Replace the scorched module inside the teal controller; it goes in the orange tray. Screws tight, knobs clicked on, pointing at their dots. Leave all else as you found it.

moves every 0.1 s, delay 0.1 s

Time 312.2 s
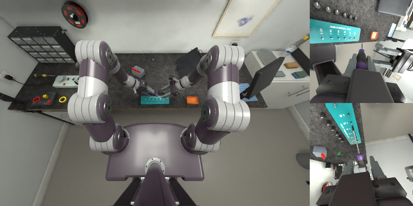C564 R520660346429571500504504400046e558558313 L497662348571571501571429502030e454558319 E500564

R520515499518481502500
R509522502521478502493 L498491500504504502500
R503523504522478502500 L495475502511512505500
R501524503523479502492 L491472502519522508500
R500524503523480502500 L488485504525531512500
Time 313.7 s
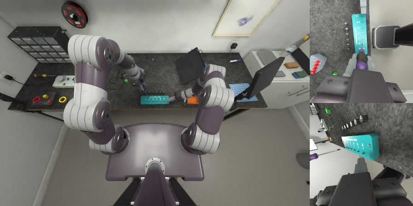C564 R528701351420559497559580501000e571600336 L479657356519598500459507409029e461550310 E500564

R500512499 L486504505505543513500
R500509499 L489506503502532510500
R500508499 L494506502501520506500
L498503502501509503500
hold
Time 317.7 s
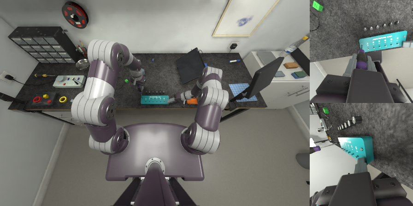C564 R528705352419558498558581502000e572604339 L473667362500600500599500485029e464557318 E500564

L499504500500444499500
L499504499500444499500
L499504499501444499500
L500504498501443500500
L501504499500444500500
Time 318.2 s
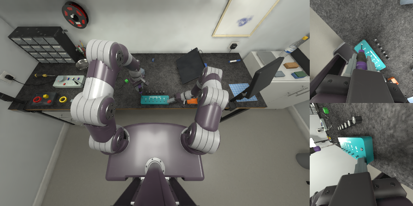C564 R528705352419558498558581502000e572604339 L472667361500600500560500580029e464557318 E500564

L501504499500443499500
L502504499500444499500
L503504499501444499500
L503504500501443499500
L503504501501444499500
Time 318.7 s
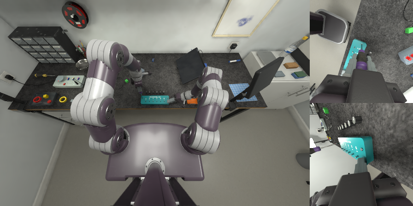C564 R528705352419558498558581502000e572604339 L473667361499600500457500591029e464557318 E500564

L502504502501448499500
L501504502501468499500
L501504502501489499500
hold
hold
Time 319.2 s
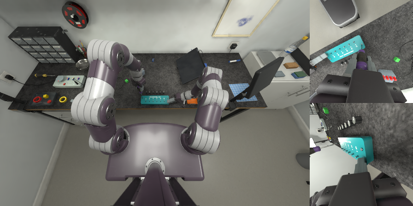C564 R528705352419558498558581502000e572604339 L473667361499600499419500559029e465557318 E500564

L501492502501514499500
L501482502501529499500
L500483501501539500500
L500490500500545500500
L500495500500547500500
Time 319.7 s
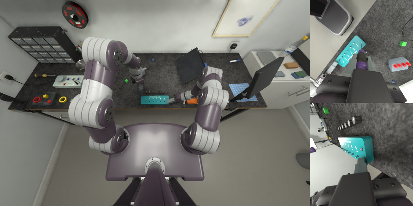C564 R528705352419558498558581502000e572604338 L474661361500600500463500593029e464553315 E500564

L500497501500548500500
L500498501500548501500
L500498501500548500500
L500498500500548500500
L500498500500548500500
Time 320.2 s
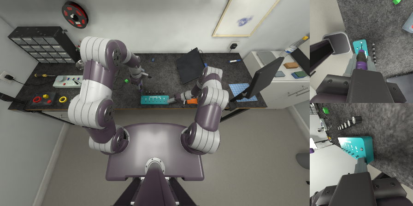C564 R528705352419558498558581501000e572604338 L473660361500600500552500585029e464553314 E500564

L500498501500548501500
L500498501500548501500
L500499500500548500500
L500499500500548500500
L500499500500548501500
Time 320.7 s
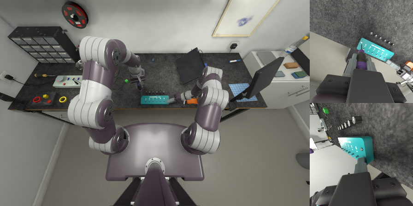C564 R528705352419558498558581501000e572604338 L473660361501600500600499509029e463553314 E500564

L500499501500548501500
L500499501500548500500
L500499500500548500500
L500499500500548501500
L500500500500546501500
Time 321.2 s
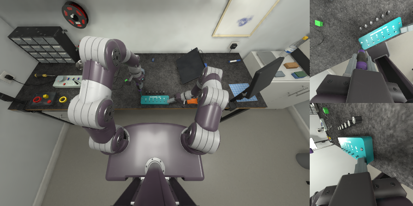C564 R528705352419558498558581502000e572604338 L473659361500600500567500425029e464552314 E500564

L500503501500539500500
L500505501500529500500
L501503500500516500500
hold
L500500500500501500500
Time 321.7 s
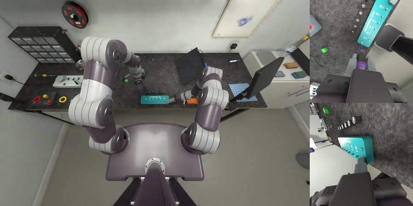C564 R528705352419558498558581501000e572604338 L473661362500600500527500404029e464553315 E500564

L500500500
hold
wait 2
L502507499500502500500
L504514498500504500500
L503512499
